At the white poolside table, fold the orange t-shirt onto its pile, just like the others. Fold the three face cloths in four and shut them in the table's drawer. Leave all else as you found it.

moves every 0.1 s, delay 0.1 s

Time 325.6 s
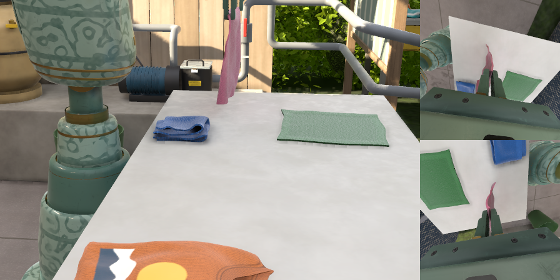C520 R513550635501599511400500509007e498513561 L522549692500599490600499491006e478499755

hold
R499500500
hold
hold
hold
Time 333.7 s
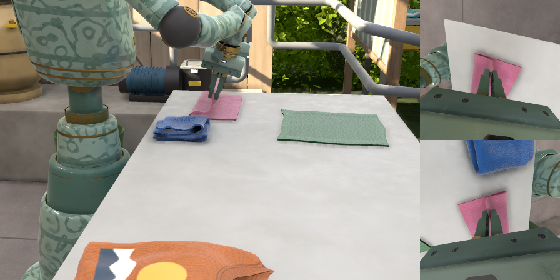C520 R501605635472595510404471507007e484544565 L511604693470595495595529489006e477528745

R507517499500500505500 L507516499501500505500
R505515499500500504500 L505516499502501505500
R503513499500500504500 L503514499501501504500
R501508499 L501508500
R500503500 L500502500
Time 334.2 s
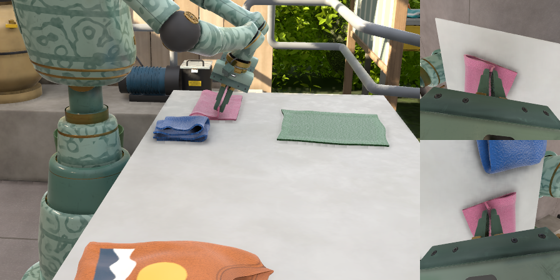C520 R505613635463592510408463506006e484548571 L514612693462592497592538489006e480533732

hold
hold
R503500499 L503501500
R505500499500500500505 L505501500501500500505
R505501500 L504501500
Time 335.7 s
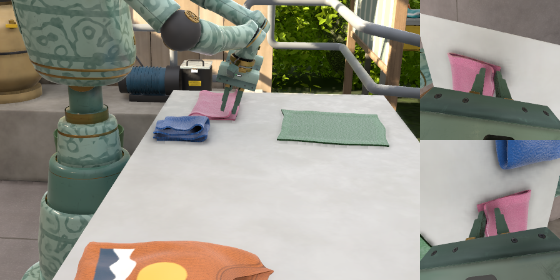C520 R512614634476597508403475508022e484547571 L522613692474597496596525490022e480533732

R509498499499500493504 L509498499500499493504
R506492499498500493500 L506493500501499493500
R503485498496501493505 L503486500502500492505
R501481499495501493500 L501482501503500492500e502486515
R501480499496500493500 L501482501503501493500
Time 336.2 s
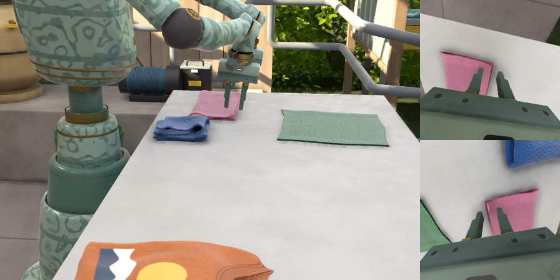C520 R515610634488599504401488509031e485546570 L525609692488599498599512491030e479531736

R501481496 L500485502501505496500
R503481492499500498500 L498487502500509498500
R503481489 L497487502500513499500
R504481486500500499504 L496486502499515499504
R504482481500500499500 L494486503499516499500
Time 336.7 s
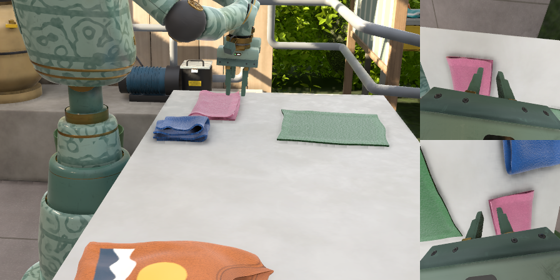C520 R517600630495600501401494509031e487541566 L524601693494600501597506476032e479525742

R505484478499500499500 L492486503499516499500
R505486475499500499500 L490486503499517498500
R505489474500500498503 L489487503499518498504
R505492473 L487489503500518499500
R505494473500500499500 L486491502500517499500
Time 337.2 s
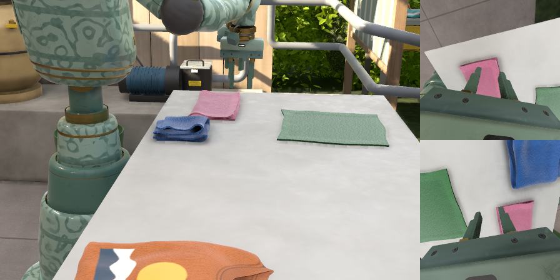C520 R520592618498600500400498509038e486536555 L520594695498600501585502447038e477522749

R505496473499500499500 L485494502499516499500
R504497475499500498500 L485497503499515499504
R504497478 L486500502499513499500
R503498481500500499503 L489501501499511499500
R502500488 L493500500500507500500
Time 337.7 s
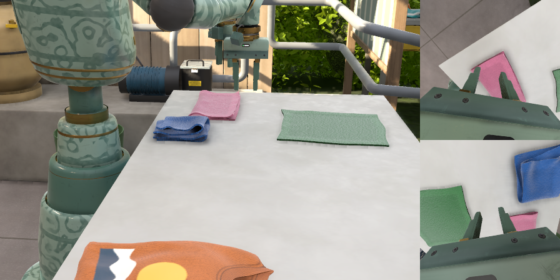C520 R523591605500600500400500509038e482532546 L512592696500600500567500426042e474522754

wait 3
L500500500
hold
hold
L499500501
L498500504 B500499498
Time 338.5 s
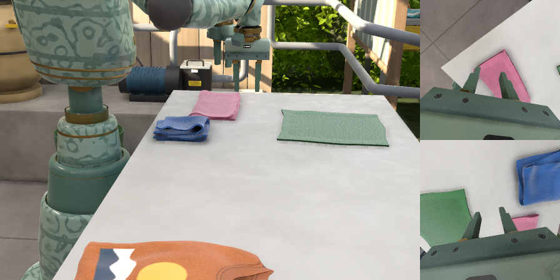C520 R523591603500600500400500510041e480532544 L511592696500600501564501423042e473522755

L497499508500499500500 B500497495
L496499511500498500500 B501494492
L494499515500498500500 B501492489
L492500520500497500500 B501490485
L491500524500496500500 B501488482
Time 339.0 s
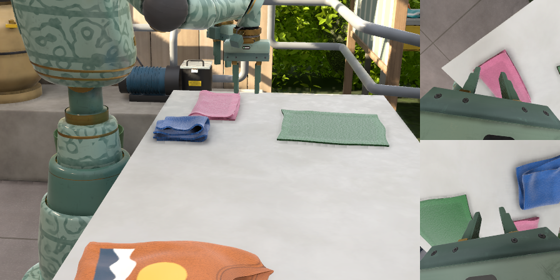C520 R522591597500600500401500512041e479532541 L511592696500600500564500423042e473521756

R499499500 L490500526500496500500 B502487481
L489499528500496500500 B502486479
L489499530500496500500 B502485478
L488499531500496500500 B502485477
L488500530501496500500 B502485477
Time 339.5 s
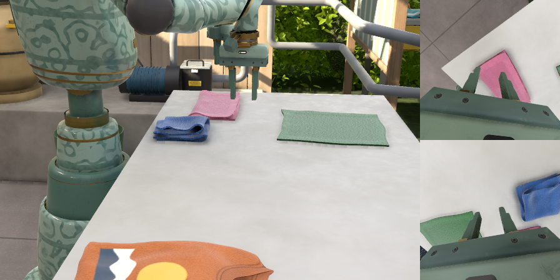C520 R520591581500600500402500520041e472532529 L511592696500600500564500423042e473519755

L489500529501495500500 B501485478
L490500528500496501500 B501486480
L490499526500496500500 B501487481
L491500522500497500500 B502489483
L493500519500497500500 B501491486
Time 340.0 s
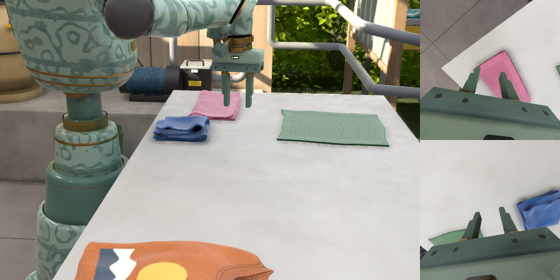C520 R515591566500600500404500527041e464532517 L511592696501600500564500423042e472516753

L495500514 B501493490
L496500510500499500500 B501495493
L498499505
hold
L500500501
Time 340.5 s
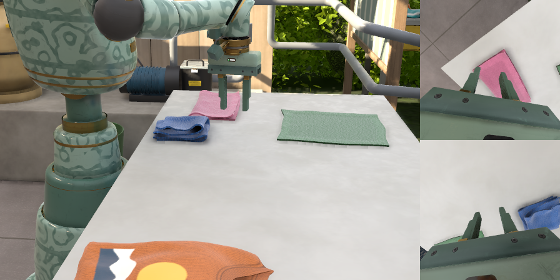C520 R514591560500600500405500530041e460532512 L511592695500600500564500423042e471515752

hold
hold
hold
hold
L499500500500501500500
L499503499499505500500
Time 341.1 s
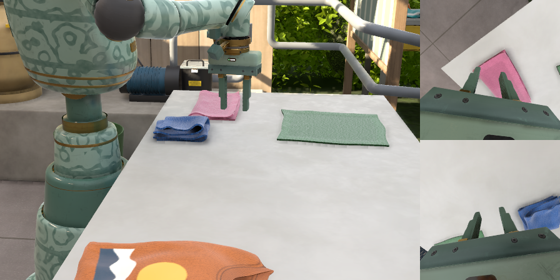C520 R514591560500600500405500530041e460532512 L511593696500600500564500423042e471515752

L498507498499509500500
L498510497498511499500
L498512498498513499500
L498512498497514499500
L498513498497516499500
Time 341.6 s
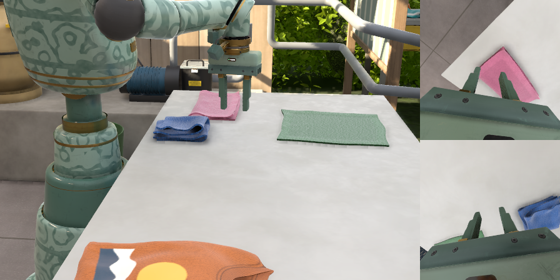C520 R514591560500600500405500530041e460532512 L511597695501600498551498414042e471516752

L498514498497516499500
L498514498498516499500
L498514498498517499500
L499515498497517499500
L499515498497517499500
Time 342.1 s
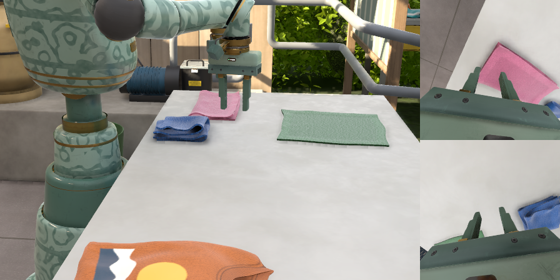C520 R514591560500600500405500530041e460532512 L510604694501600493523493403042e470520751

L499514499497517499500
L499514499497516499500
L499513499498513499500
L499512499499508500500
L499512500
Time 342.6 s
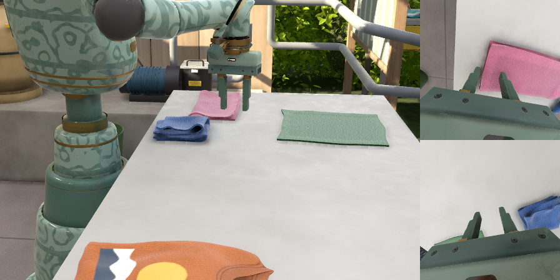C520 R514591560500600500405500530041e460532512 L510612693499599488494488401042e470523750

L499511500
L499509499
L500505499
L500502500
hold
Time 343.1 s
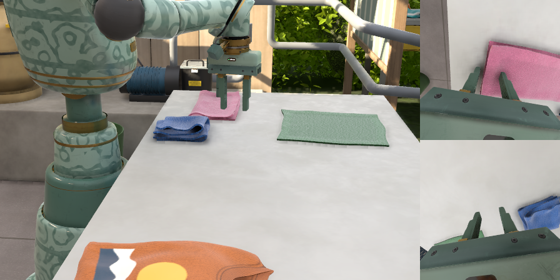C520 R514591560500600500405500530041e460532512 L509617693499599488491488401042e471526748

hold
hold
L500502499500500500497
L500502497500500500491
L499502496
L499501497500500500492
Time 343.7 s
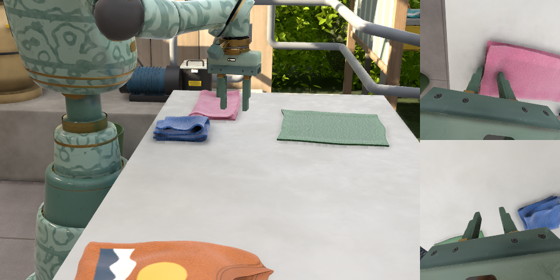C520 R514591560500600500405500530041e460532512 L509617692499599488491488401033e471526748

L499501497
L499502497500500500494
L499501496
L499502497500499500494
L499502497
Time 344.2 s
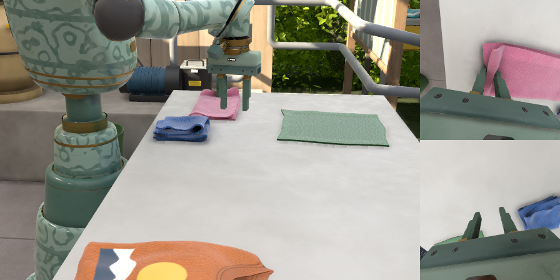C520 R514591560500600500405500530041e460532512 L509617690499599487491487401016e471526747

L499501497501500500493
L499501496
L499502496
hold
hold
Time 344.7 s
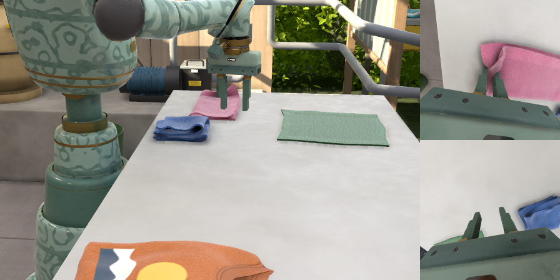C520 R514591560500600500405500530041e460532512 L509617689499599488491488401013e472527747

L500501500500500500490
hold
L500502500500500500495
L499502500500500500495
L499501500501500500494
hold
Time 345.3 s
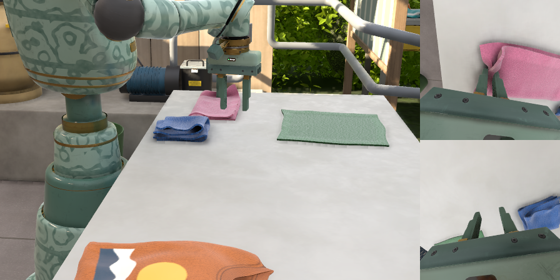C520 R514591560500600500405500530041e460532512 L509617689499599487491487401011e472527747

L500502500
hold
hold
L500502500500499500500
hold
hold
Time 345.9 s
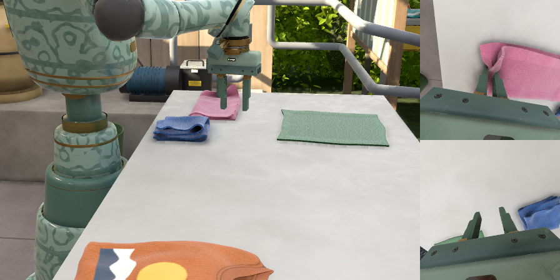C520 R514591560500600500405500530041e460532512 L509617688499599487491487401011e472527746

L499494500
L499487498
L500481496
L499479494
L499478491
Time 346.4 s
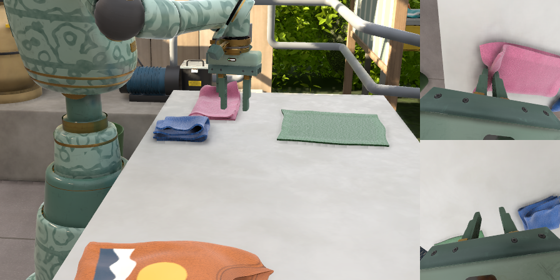C520 R514591560500600500405500530041e460532512 L509611687499599488491488401011e472525748

L499478487
L499478484503500500500
L498479481506500500500
L497481477507500499500
L497483474507500499500
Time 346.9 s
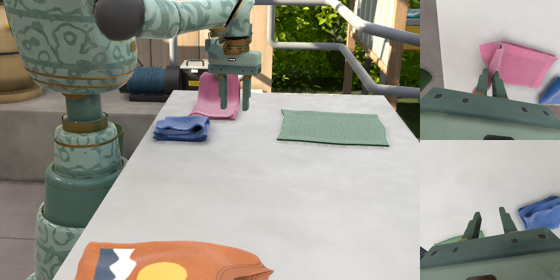C520 R514591560500600500405500530041e460532512 L508600679500600493491493401011e476522745

L497485471507501500500e527497474
L497487470507501500500
L496491468507500499500
L496494468507500499500
L496498468507500500500
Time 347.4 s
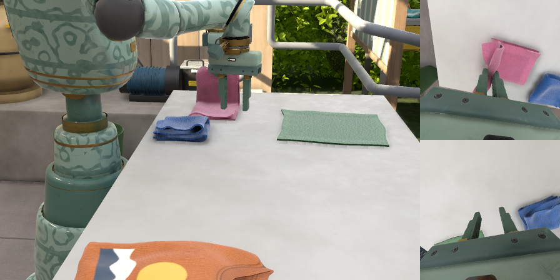C520 R514591560500600500405500530041e460532512 L507593663501600506491506401011e490522731

L497501469506500500500
L497505471506500499500
L496508473506500499500
L496511476506500499500
L497514479506500499500
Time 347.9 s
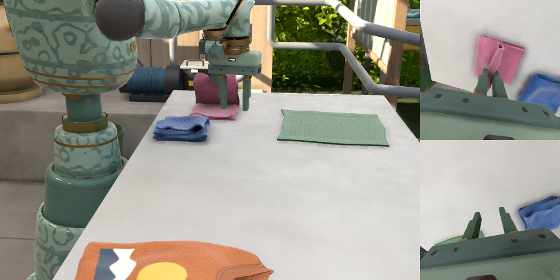C520 R514591560500600500405500530041e460532512 L505595648501598518491518402011e500523710

L497516482506500499500
L498517485506500499500
L498517489506500499500
L498518492505500499500
L499518495505500499500
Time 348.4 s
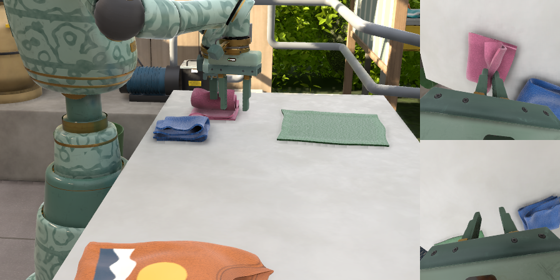C520 R514591560500600500405500530041e460532512 L505604640503596529492529405011e501527693

L499516497504500500500
L499509499
hold
hold
hold
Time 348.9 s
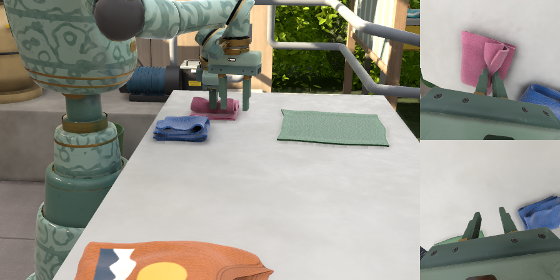C520 R514591560500600500405500530041e460532512 L505610639503594533492534406011e500531687

L500500500
L500501501501500500510
hold
L499501501500500500504
L500501502
L500501500498500500500
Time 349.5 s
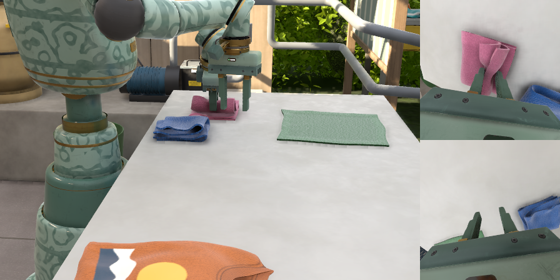C520 R514591560500600500405500530041e460532512 L505610639503594534492534406025e499531687

L499500495495500500500
L498499491493500500500
L498499489492500501500
L499500489492500501500
L499500490492500501500
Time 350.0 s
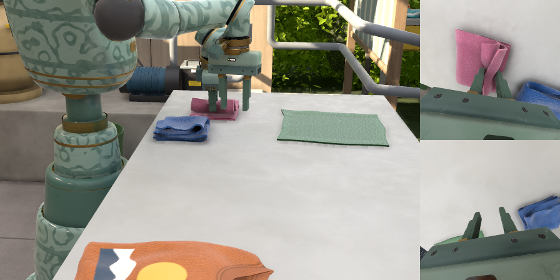C520 R514591560500600500405500530041e460532512 L504610636502597525491525404025e499532690

L499499490491500501500
L498499489491500501500
L499496491492500500504
L500489494493500500500
L501483497493500500507
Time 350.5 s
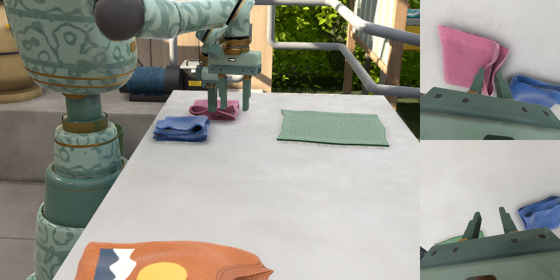C520 R514591560500600500405500530041e460532512 L504610630501599510491511401025e498534694

L501481498492500501500
L501484499494500501500
hold
hold
hold
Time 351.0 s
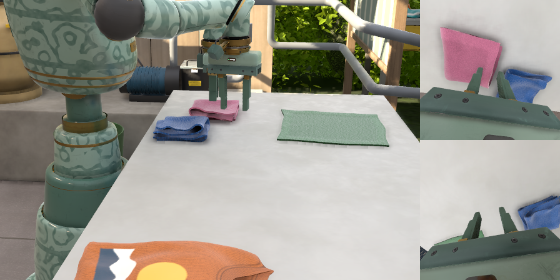C520 R514591560500600500405500530041e460532512 L504602629500600500491500400032e498532700

R503500504500499500500 L503495501500495500500
R506501508 L506490502500490500500
R508502509500498499500 L510487503500487500500
R509502510 L512488504499486500500
R509502511500498499500 L514489505499485499500
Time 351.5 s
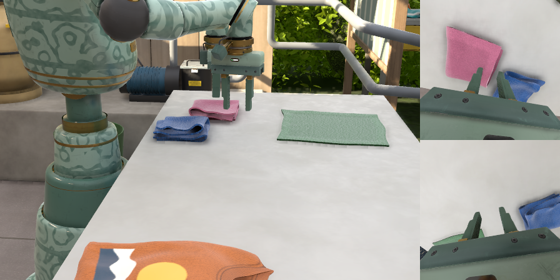C520 R516591563500600500404500528041e462533514 L507599630500600500503500400032e499529701

R510503511 L515491505500484499500
R510503512500498499500 L517492506500484500500
R510503512500497499500 L518493507500483500503
R511503512 L519494507500482500500
R511503513500498500500 L520495507500482500500
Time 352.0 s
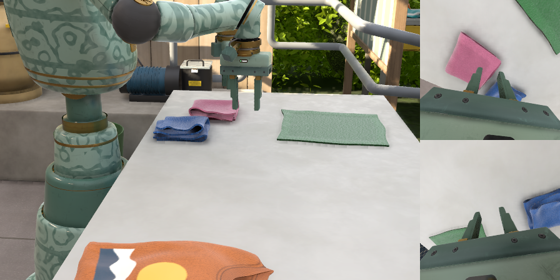C520 R521593569502600500403502524041e467535520 L515594633501600499532499405035e501525703

R511503514500497499500 L521496507499482499500
R512503514499497499500 L521497508499482499500
R512503514499497499500 L522499508500481500500
R512503514500497499500 L522499508500481500500
R512503513500498499500 L522500507500481499500
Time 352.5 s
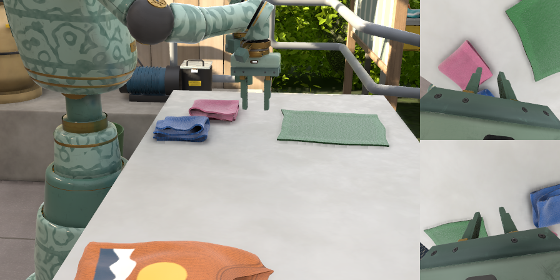C520 R528595576502600499402502520041e473536528 L526593637502600498562498421035e501523705

R511503513500498499500 L521501508500481499503
R511503514500498499500 L520502508500482499500
R511502514500497499500 L520503507499482499500
R511502513500497499500 L520504506499482500500
R511503512500498499500 L520505506500482500500
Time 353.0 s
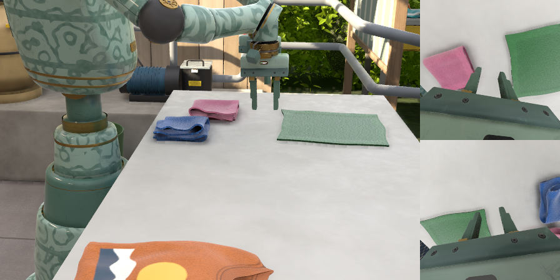C520 R534597583503600499401503515041e477537536 L538593641504600499585496447038e501523704

R510503511500498499500 L519505505500483499500
R510502511500498499500 L517505505500484499500
R509502511500498499500 L516506505500485499500
R508502511500498499500 L515506504500486499500
R508502509500498499500 L514506503500487499500
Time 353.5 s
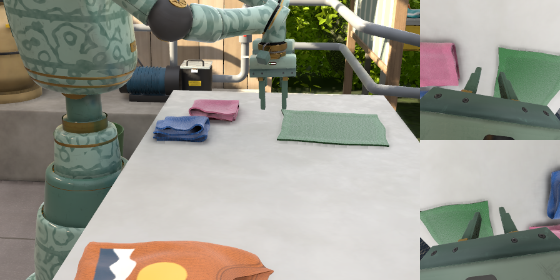C520 R540599590505600500401505511041e481537544 L548596644505600499597495476038e502524700

R507502508 L512506502499489500500
R504501505500499500500 L507504502499494500500
L502501501500498499500
L499499500
hold
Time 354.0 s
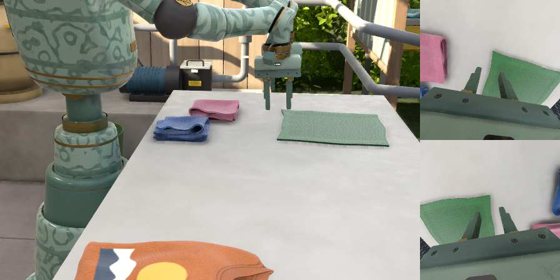C520 R543600593505600500401505509041e483537549 L553599645505600499599495491038e502525697

R500500500 L500500500
R502503500 L502503501
R503505501500501500500 L503506501
R504507501 L504508502500501501500
R504509501500501500500 L505509502
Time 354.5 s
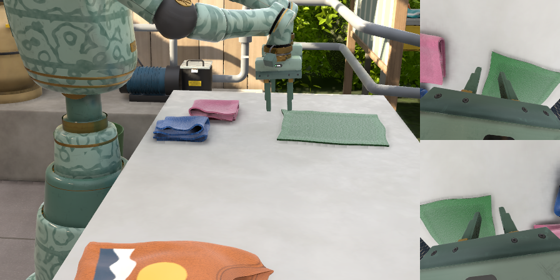C520 R543601593505600500401505510041e483537550 L554600645506600499599494491038e502525696

R504511501500502499500 L505510502500501500500
R504511501500502499500 L505511501
R504511500500502500500 L504512502500501499500
R504512500 L504512501
R503512501500501500500 L504513502500501500500
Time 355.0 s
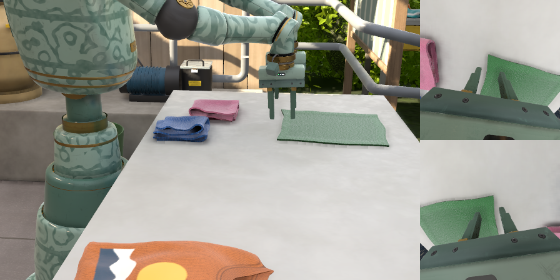C520 R546607593505600499401505513041e483538554 L557606646505600499599495489038e501528691

R502512501500502499500 L503513501500501500500
R502512500500502499500 L501513500500501500500
R501512500500502500500 L501512501500501500500
R501511500 L501511501
R501510501500501500500 L501511501500501499500
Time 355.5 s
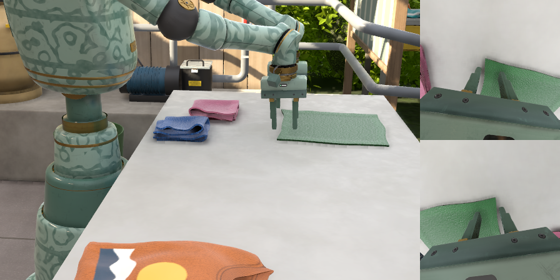C520 R547614593505600499401505516041e484539559 L558613647505600499599495487038e499532685

R501510500 L500510500
R500508500500501500500 L500509500500501500500
R500504500
L499505500
R501501500
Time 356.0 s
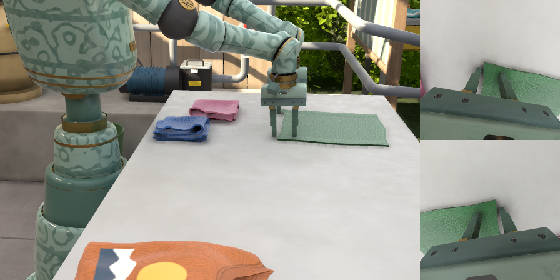C520 R547618594505600499402505517041e484540564 L559616647506600499599494486038e498533681

hold
L498505501
hold
R501500500
R502500500
hold
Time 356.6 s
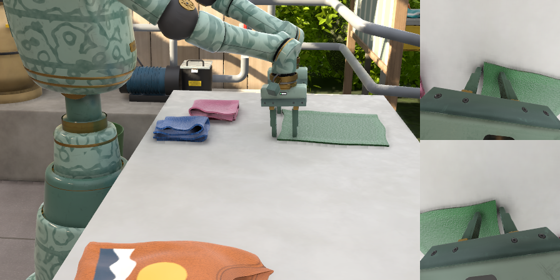C520 R547618594505600499402505517041e484540563 L559616647506600499599494486038e498533681

hold
hold
R501501500500500500496 L499504500500500501497
R502502499500500500491 L499503500500500501490
R502502499 L499503500
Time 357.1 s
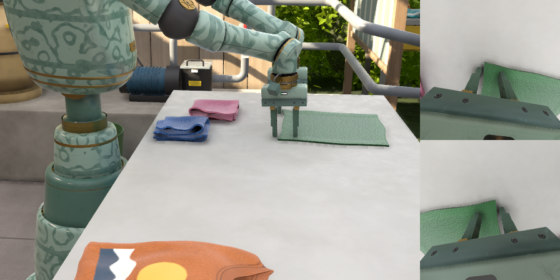C520 R548618594505600499402505517037e484539564 L559616647506600499599493486035e498533681

R501501500500500500491 L498503501500500501495
R501501500 L499503501
R502501499500500500495 L499503501501500501491
L499503501
R501501498500501500494 L499503501500500501493
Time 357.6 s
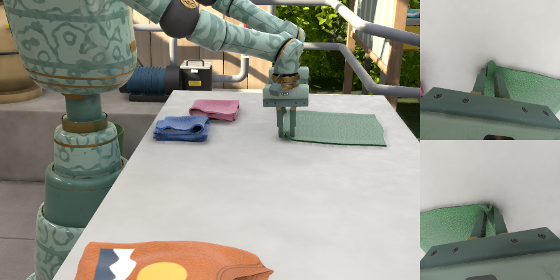C520 R549618594505600499402505517018e484539565 L560616647506600499599493486018e498533680

R501501498 L500503501
R502502499500500500496 L500503501500500501495
R502502499
hold
R501501499 L500504501
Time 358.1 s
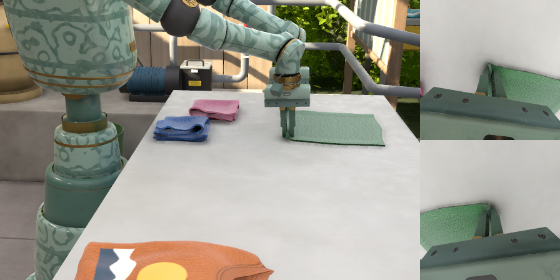C520 R550618593506600500402506518007e485538566 L560616647506600499599494486009e498533679

hold
hold
hold
hold
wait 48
R499494499 L498495501
